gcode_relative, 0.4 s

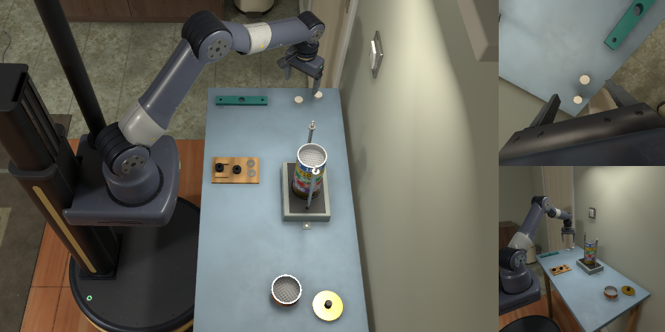R 545 328 101, 0 0 -100, -80 59 -1, 90. Base. Camera 390 -737 1284, 0 54 -84, 100 2 1

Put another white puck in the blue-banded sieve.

G91 G1 X-0.5 Y9.1 Z-34.6
